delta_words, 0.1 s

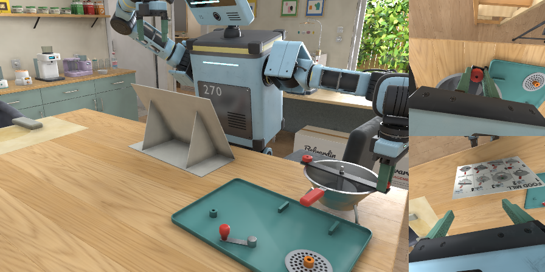R -189 56 1187, 0 100 0, 80 0 -60, 110. L 445 376 680, 0 100 0, -72 0 -70, 26. Base. Camera 498, 0 35 94, 100 0 0

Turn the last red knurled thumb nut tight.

R right 0 L near 1 cw 2 close 10 B500500500
